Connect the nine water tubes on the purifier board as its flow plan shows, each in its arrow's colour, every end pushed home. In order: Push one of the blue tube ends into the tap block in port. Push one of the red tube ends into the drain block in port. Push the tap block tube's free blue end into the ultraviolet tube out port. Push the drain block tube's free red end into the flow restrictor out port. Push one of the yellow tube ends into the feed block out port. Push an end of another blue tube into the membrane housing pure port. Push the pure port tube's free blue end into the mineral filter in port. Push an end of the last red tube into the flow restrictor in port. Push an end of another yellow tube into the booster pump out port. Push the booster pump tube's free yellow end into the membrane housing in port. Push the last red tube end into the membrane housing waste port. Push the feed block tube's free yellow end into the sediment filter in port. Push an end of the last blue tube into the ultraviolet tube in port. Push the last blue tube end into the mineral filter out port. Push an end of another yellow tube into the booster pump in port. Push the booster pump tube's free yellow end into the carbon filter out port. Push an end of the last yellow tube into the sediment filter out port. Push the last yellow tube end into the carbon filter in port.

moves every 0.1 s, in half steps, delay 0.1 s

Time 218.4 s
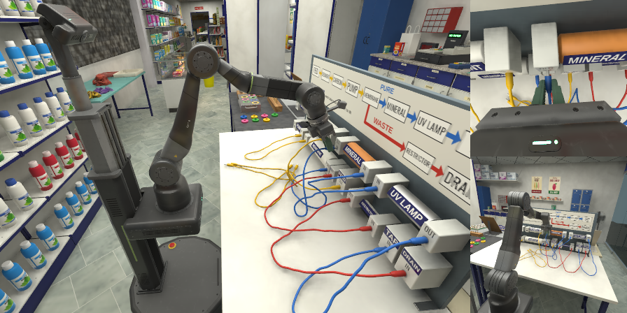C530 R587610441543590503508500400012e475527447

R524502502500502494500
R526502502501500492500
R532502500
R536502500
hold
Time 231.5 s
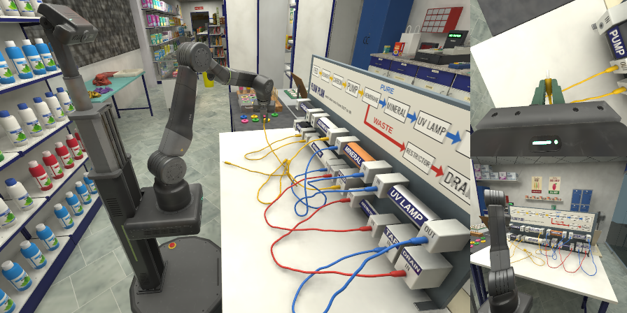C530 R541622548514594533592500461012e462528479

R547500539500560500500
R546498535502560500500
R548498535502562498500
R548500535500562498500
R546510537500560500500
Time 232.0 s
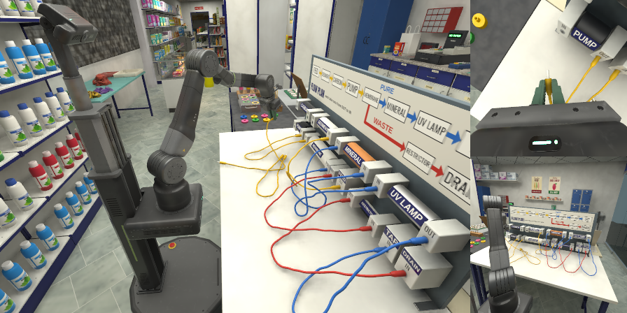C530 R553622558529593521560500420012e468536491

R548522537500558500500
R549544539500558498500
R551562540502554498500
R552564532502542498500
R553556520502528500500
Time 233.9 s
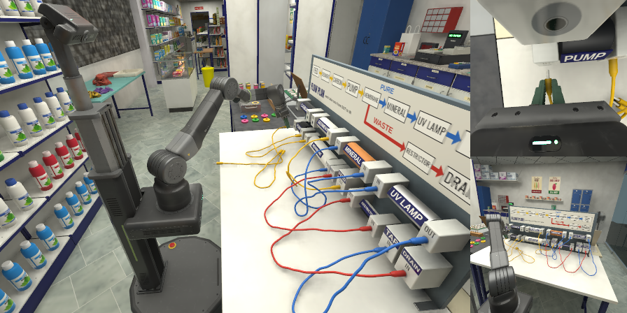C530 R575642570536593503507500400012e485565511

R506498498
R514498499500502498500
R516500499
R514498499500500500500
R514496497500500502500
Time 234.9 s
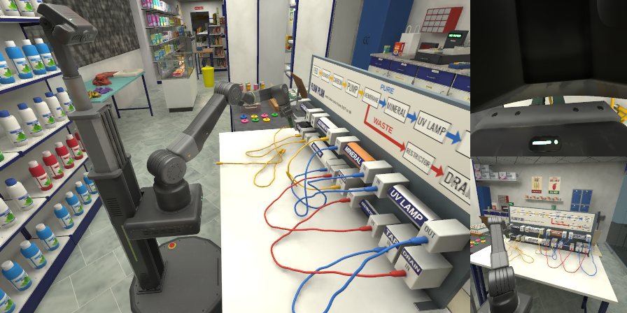C530 R581642571535594501506499400012e489572513

R530500498
R528502498502500494500
R528502498
hold
hold
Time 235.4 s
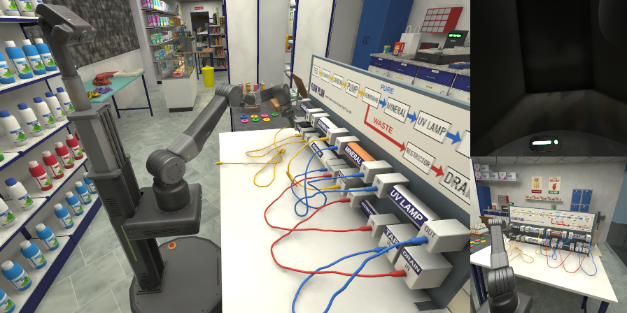C530 R582642571535594502507499400012e491574514

R524502500
R516500499
R508500499
R500500498
R494498496
R494498496500500500500
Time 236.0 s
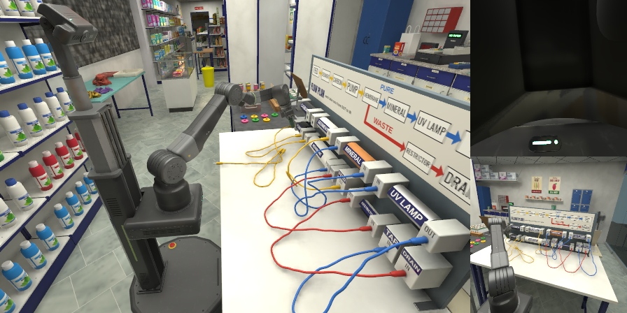C530 R582642571537593502506500400012e489571513

R494498496
R494498496500502500500
hold
hold
R492498495500500502518
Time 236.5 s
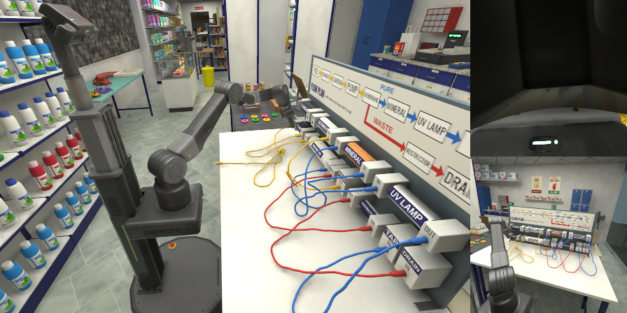C530 R582642571537593503506500400012e489570512

hold
hold
R492498497
R496494500
R490478497
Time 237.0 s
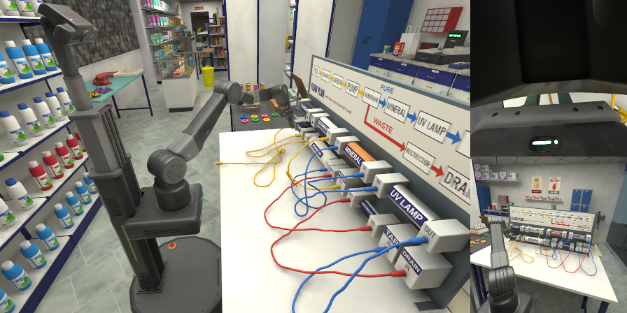C530 R581641571536593503507500400030e489570512

R482456497
R480450497
R482462497
R490476497
R494486498
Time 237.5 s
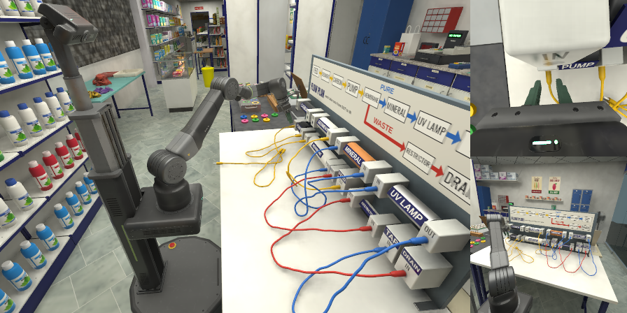C530 R577632570537593503507500400030e485564511

hold
hold
hold
R483494485500500502517
R466490470500500504540
R447480452500500506540
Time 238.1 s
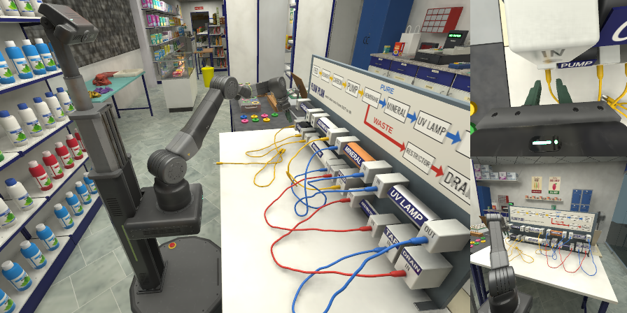C530 R575631569535593502506500400030e483559508

R432478437499500508540
R419476426499500510540
R413476422499500512540
R411474420499500512525
R409474420497500512500
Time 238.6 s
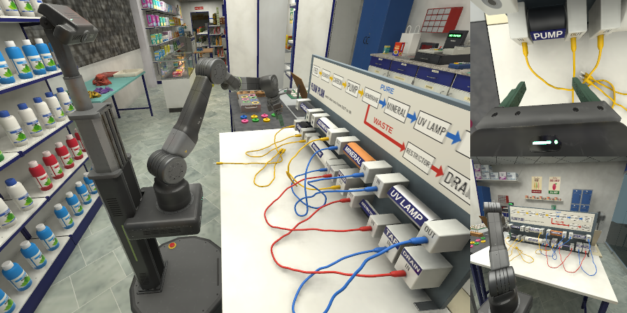C530 R552625548527596502507501400110e469537492

R409474420497500514500
R411476420499500514500
R411474420499500512500
R411474420499500512500
R413474422497500512500
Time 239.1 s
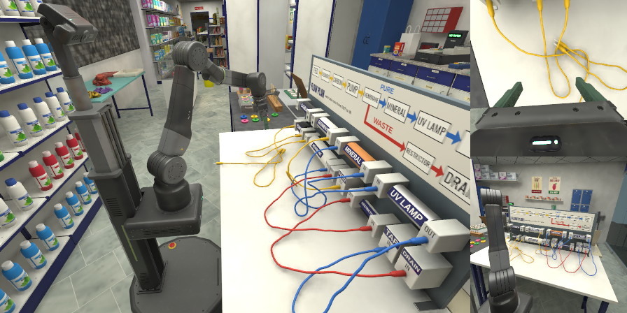C530 R530619528517599502507500400110e452523472

R417476424497502512500
R423478431499500512500
R432480439499500512500
R451484455
R470490474500500504500
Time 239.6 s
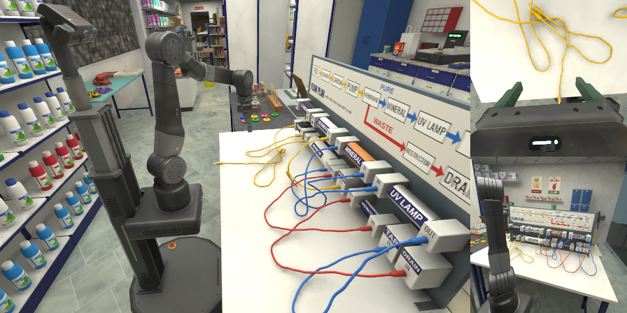C530 R509613510507600501507500400110e438517456

R485496487500500504500
R495496492
R498498496
hold
hold
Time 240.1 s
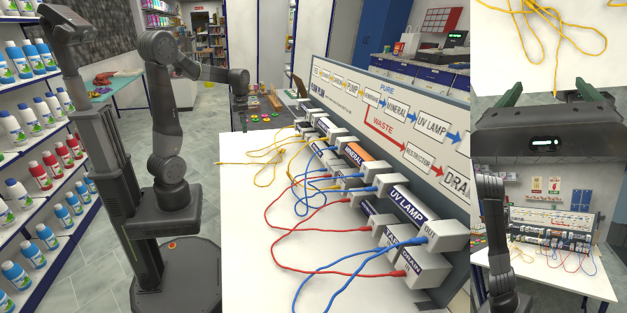C530 R506612507505600501507500400110e437516454

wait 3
R500500500
hold
hold
R500500498
hold
R502502496500506500496
R507508492500514500500
R511514489500526500500
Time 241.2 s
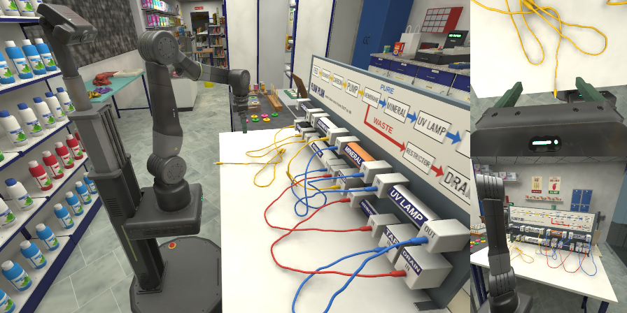C530 R507614506505600500499500400110e438516455

R515520483500540502500
R517526479500552502500
R519528479500558500496
R519526479500558500500
R519526479500558502496
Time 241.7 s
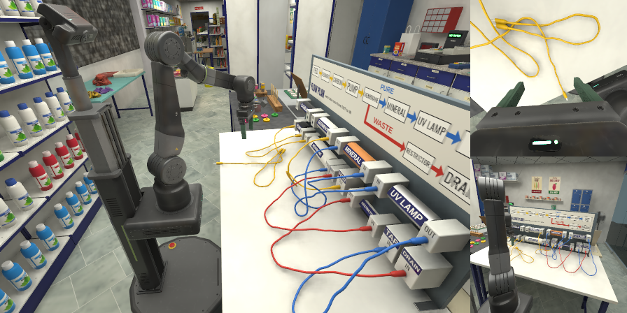C530 R513621501503600498450500414098e442517458

R519526479502558500500
R519524481502560500496
R515520481500560500500
R517522481500558500496
R517522483502558500500
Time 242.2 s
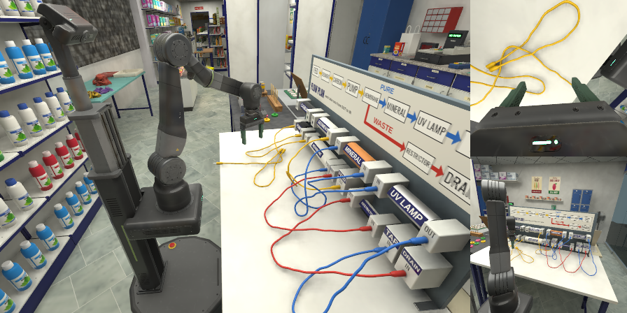C530 R517627497501600497414500450090e448519461

R517522483502560500496
R515520481502560500500
R515520481500558500496
R517522481500558500500
R519526481502558498496
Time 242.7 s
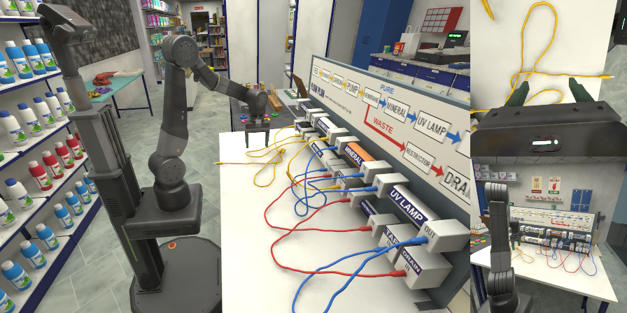C530 R523634492499600498401500510078e454521463

R519528481502556498500
R517530481500556500496
R519534479500556500500
R521540479502554498496
R517554483502544498500
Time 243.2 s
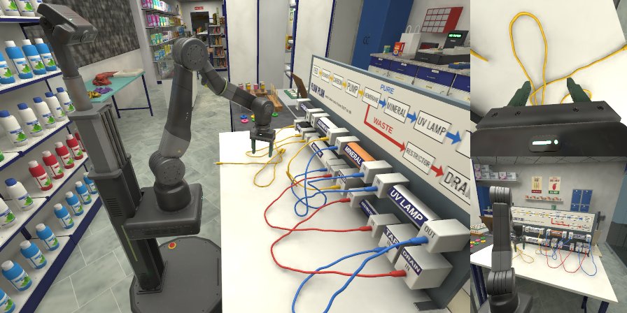C530 R528643487500600500417500556070e462524465

R509574491500524498496
R502576496500510498500
R498556498500502500496
R498530498500500500500
R498510498500500498496
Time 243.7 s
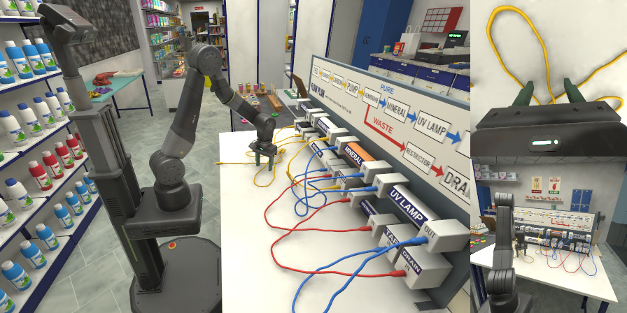C530 R530660486500600500424500565058e473530470

hold
R498498500500500500496
hold
R500500498500500500496
R498498498
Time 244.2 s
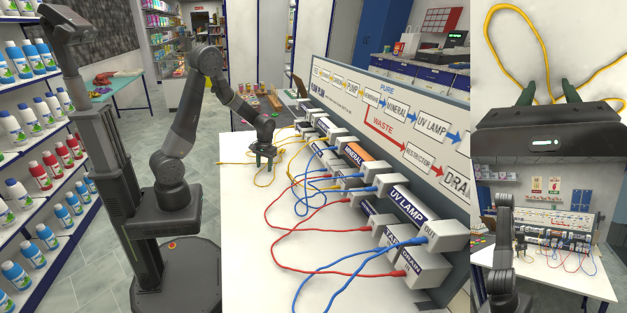C530 R530660486500600500424500565050e473530470

R498498500500500500496
hold
R498500498500500500496
R498498498
R498498498500500500496
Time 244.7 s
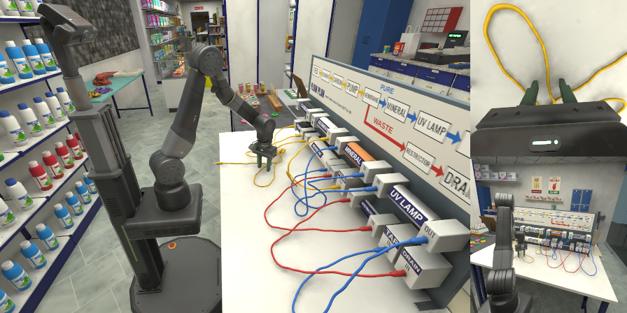C530 R529660486500600499424500565038e473530470

hold
R500500500500500500496
hold
R498498498502500500496
hold
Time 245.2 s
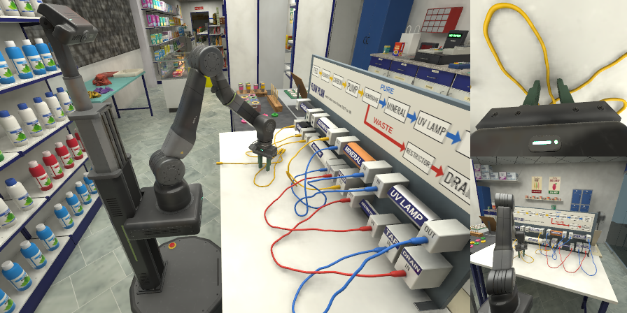C530 R530660486500600500424500565030e473530470

R498498498500500500496
hold
R498498500500500500496
hold
R498500500500500498496
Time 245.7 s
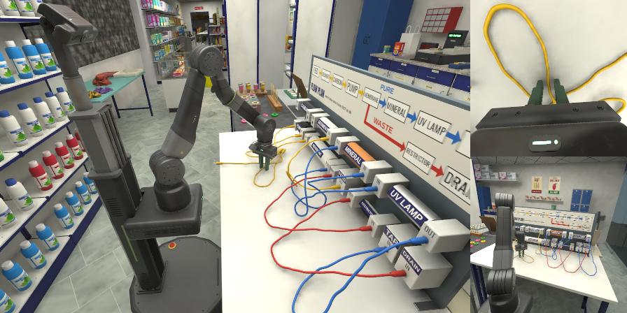C530 R529660486500600500424500565022e473530470

hold
R498498498500500500496
R500498498
R500498498500500500496
hold
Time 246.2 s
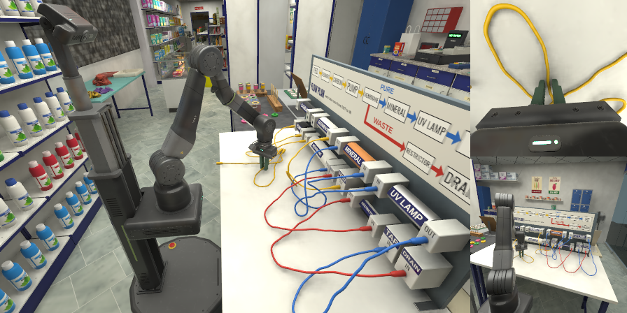C530 R530660486500600500424500565010e473530470

R498498500500500500497
hold
R498500498500500500497
R498500498
hold
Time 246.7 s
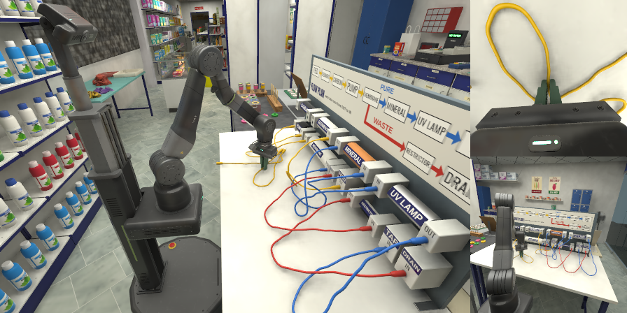C530 R529660486500600500424500565005e473530470

R498498500500500500506
hold
hold
hold
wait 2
R489490481500496500500
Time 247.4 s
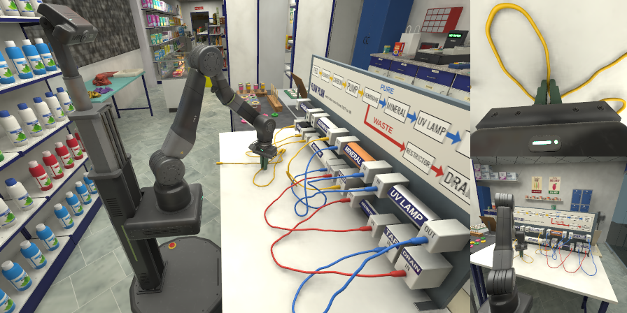C530 R529660486500600500424500565005e473530470

R479478462500492500500
R470454448502482500500
R466434444500470500500
R470416448500460500500
R477410454500454500500
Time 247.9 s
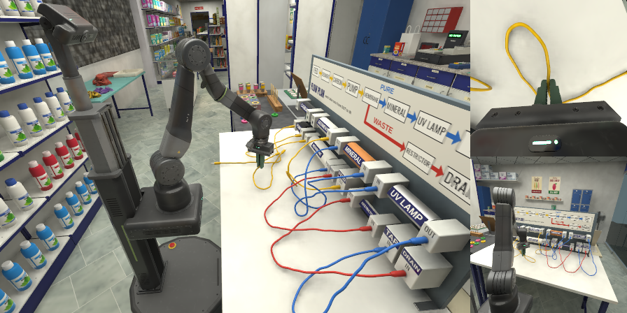C530 R522643472500600500409500542005e459521458

R483422459498450500500
R485442459498448500500
R487464461500448502500
R487482459500448502500
R487492459500448500500
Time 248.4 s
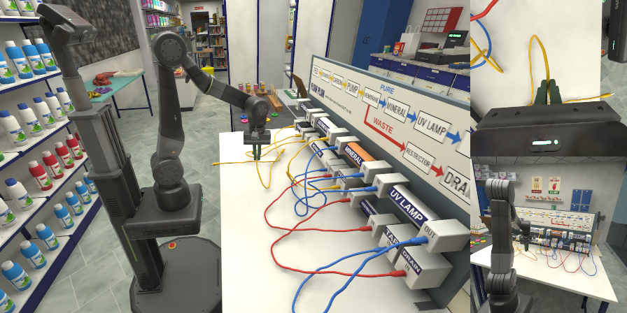C530 R518632462500600500400500499005e446517450

R487494459500448500500
R487494461498448500500
R487494461498448500500
R487494457500448500500
R487496453500448500500
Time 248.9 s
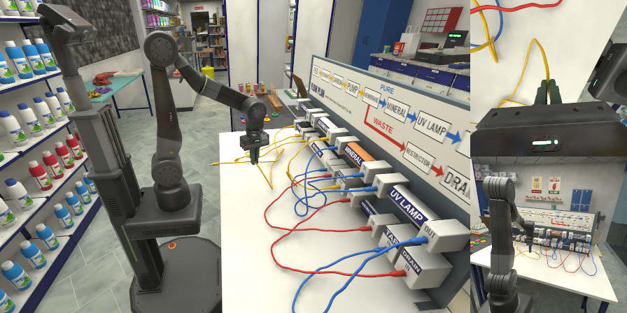C530 R515630450500600500413500451005e441516446

R487498449500448500500
R490498445500448500500
R490498441498448500500
R488498439498448500500
R488500439498448500500
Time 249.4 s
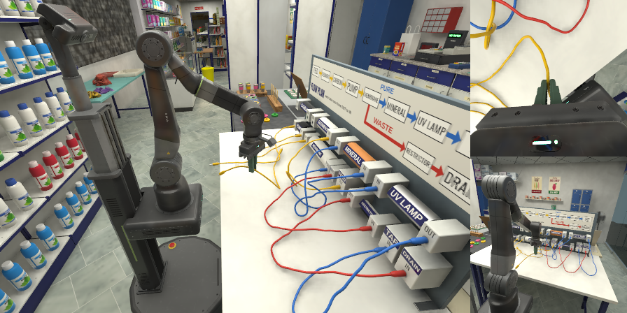C530 R512630435500600500447500415005e438516443

R490500439498448500500
R490498439500448500500
R488498437500448500500
R488500437498446500500
R490500437498446500500
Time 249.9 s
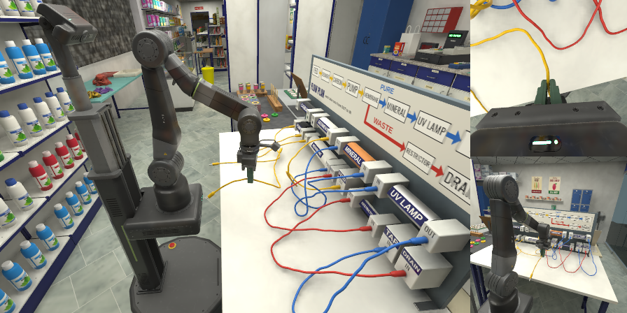C530 R509630418500600500495500400005e438516441

R490500437498448502500
R490502435498448502500
R495508429500448500500
R497512424500448500500
R500518416498448500500
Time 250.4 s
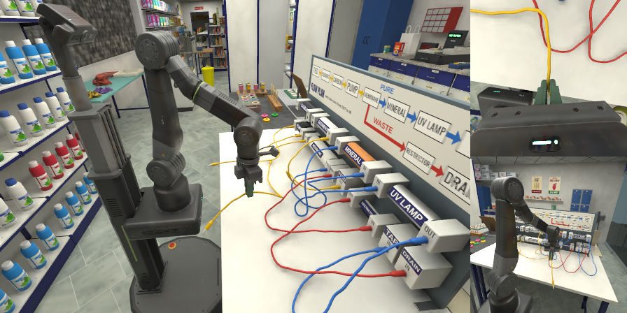C530 R507632398500600501543501410005e444517436

R504522412498448500500
R504524412498448500500
R504524410498446500500
R504522410498446500500
R504526412498448500500
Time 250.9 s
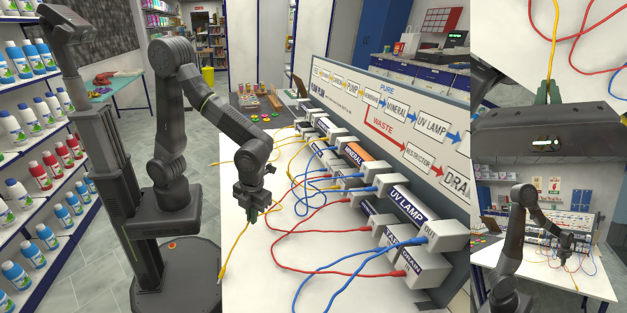C530 R508639371500600500584500446005e457521423

R503536420498454500500
R503550432500460500500
R499560452500470500500
R498564470498480500500
R499554484498488498500
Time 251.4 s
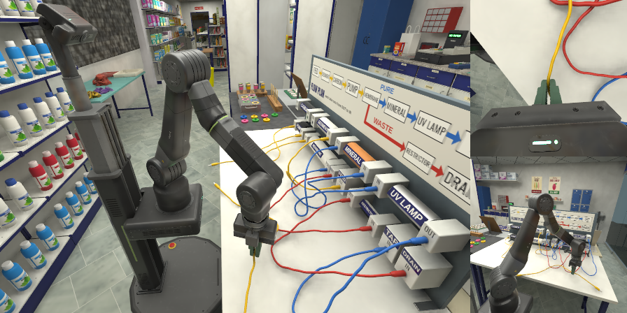C530 R509653356499600500596501472005e469529409

R498540494
R498522500500498500500
R498506502
hold
hold
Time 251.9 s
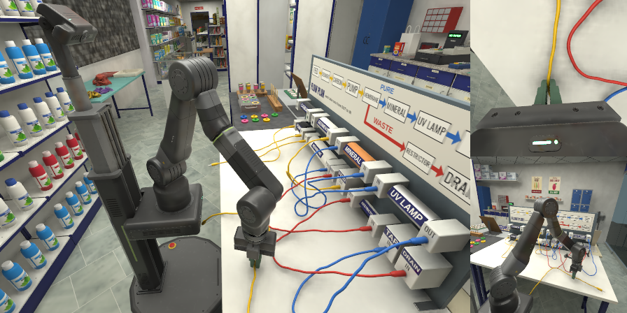C530 R509659355500600500597500475005e472532406

hold
hold
R498498504
hold
hold
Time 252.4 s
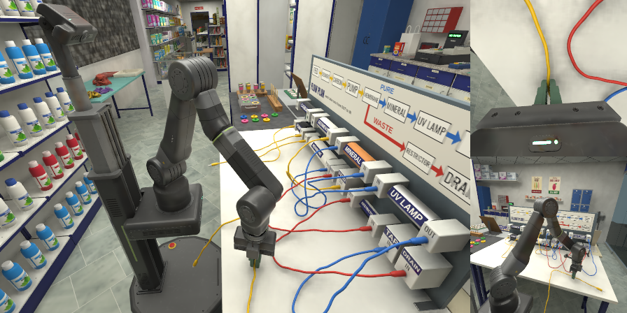C530 R509659356500600500597500475005e471532406

hold
hold
hold
hold
hold
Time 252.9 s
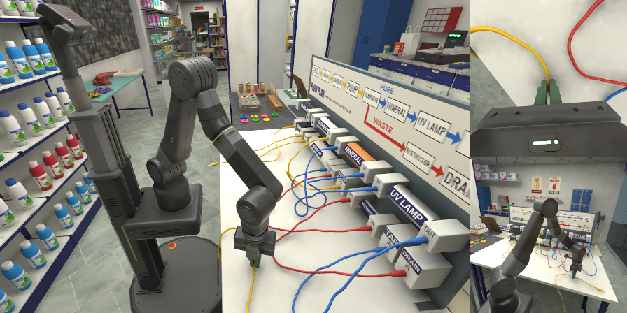C530 R509659356500600500597500475005e471532406

hold
hold
hold
hold
hold
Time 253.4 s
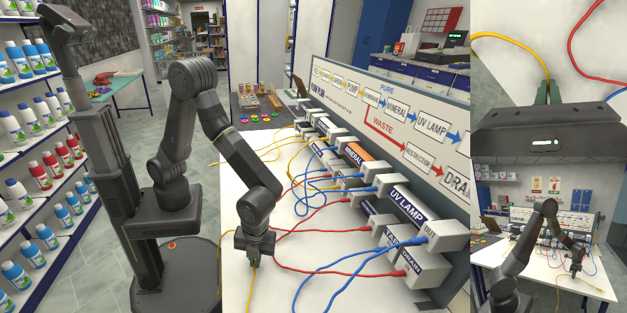C530 R509659356500600500597500475005e471532406

hold
hold
hold
hold
hold
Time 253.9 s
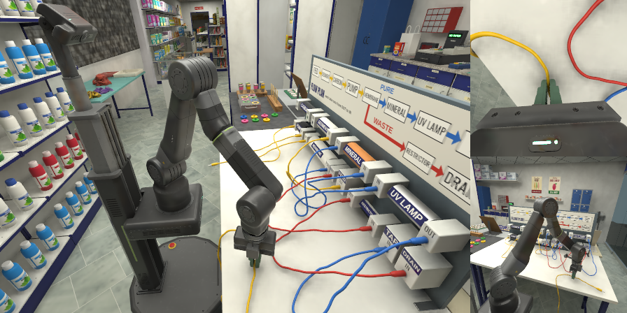C530 R509659356500600500597500475005e471532406

hold
R500494502
R500478504
R502456506498498500500
R505430508500494500500
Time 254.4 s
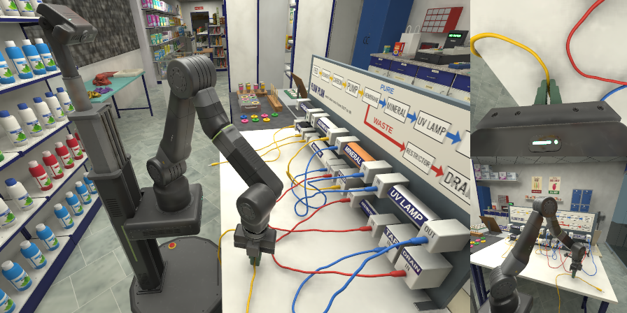C530 R509654356500600500597500475005e469530408

R509410513500492500500
R509400517500494500500
R509398519500492500500
R510398523500492500500
R514398529500492500500
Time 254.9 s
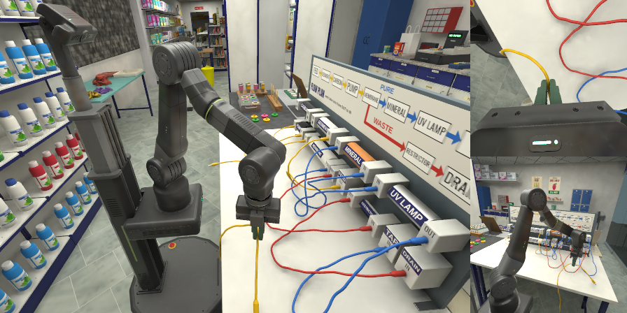C530 R512627360500600500598500483005e457522420

R515402537500490500500
R515406543502488500500
R517408547502488500500
R517410551500488500500
R517414551500488500500
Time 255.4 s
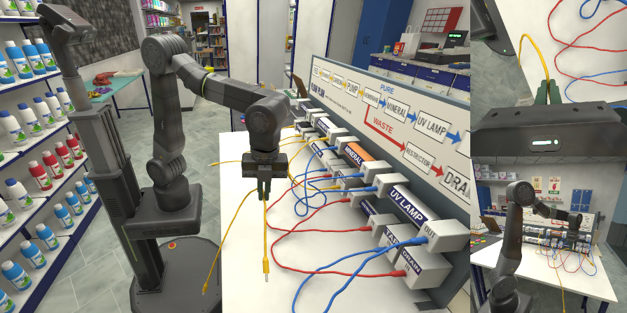C530 R516601372500600500600500494005e448518430

R515422545500490500500
R510444533502492500500
R506466522502494500500
R503482512
R502490506
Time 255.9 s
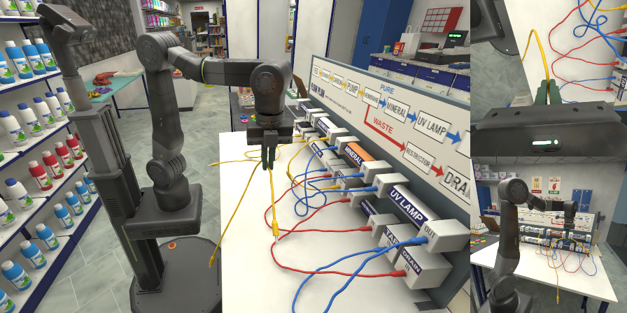C530 R519588380500600500600500500005e444517433

hold
hold
hold
hold
hold
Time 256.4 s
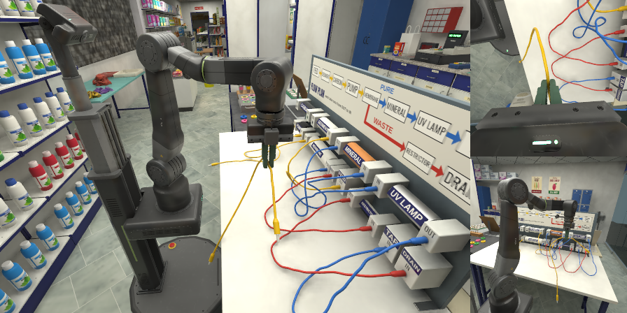C530 R519587380500600500600500500005e445517433

hold
R505484512500504500500
R512466527500510500500
R521446544498518500500
R528434556500524500500
